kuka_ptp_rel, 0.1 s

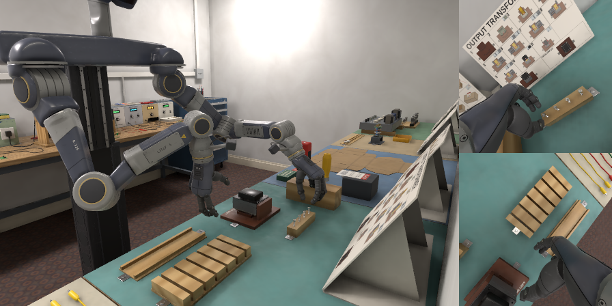R joints -10 38 -43 89 31 -109 148, 399 101 123, -2 69 -72, 4 -72 -69, 88, tips 15 -5 124, 24 99 125, 6 99 126, -10 41 66, -21 39 59. L joints 62 51 -75 79 43 -57 10, 577 342 82, 0 0 -100, -100 2 0, 23, tips 15 -28 124, 24 -65 125, 6 -66 125, -10 -40 66, -21 -39 60. Torso joints 629. Base. Camera 934 -541 479, -59 77 -25, 79 61 -2

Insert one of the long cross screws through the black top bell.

R: PTP_REL {A1 0.06, A2 -0.05, A3 0.15, A4 -0.03, A5 0.12, A6 -0.10, A7 0.11}
R: GRIP(88.6)
L: PTP_REL {A1 -0.10, A2 -0.02, A3 0.08, A4 0.03, A5 -0.17, A6 -0.39, A7 0.52}
L: GRIP(22.7)
